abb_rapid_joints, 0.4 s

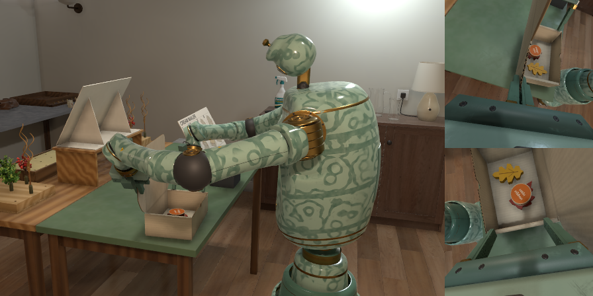R joints 66 42 -65 103 108 -89 -12, 487 -116 89, 0 45 -89, 100 1 0, 99. L joints 89 45 -82 83 137 -78 -37, 567 159 173, 1 -64 -77, -100 -2 1, 2. Torso joints 268. Base. Camera 75 1368 646, 18 -95 -25, -98 -19 2
T_ROB_R: MoveAbsJ [66.4,41.6,-65.0,102.9,108.1,-88.5,-11.8], vmax, fine, tool0;
T_ROB_R: g_MoveTo 99.3;
T_ROB_L: MoveAbsJ [88.9,45.5,-81.8,83.4,137.5,-78.0,-36.8], vmax, fine, tool0;
T_ROB_L: g_MoveTo 2.1;
Set_torso [267.8];
Set_base [0.0,0.0,0.0];

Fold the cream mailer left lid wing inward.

T_ROB_R: MoveAbsJ [65.7,40.8,-65.6,101.8,107.1,-88.2,-12.2], vmax, fine, tool0;
T_ROB_R: g_MoveTo 99.8;
T_ROB_L: MoveAbsJ [92.6,53.5,-89.5,103.7,111.0,-55.9,-4.2], vmax, fine, tool0;
T_ROB_L: g_MoveTo 0.0;
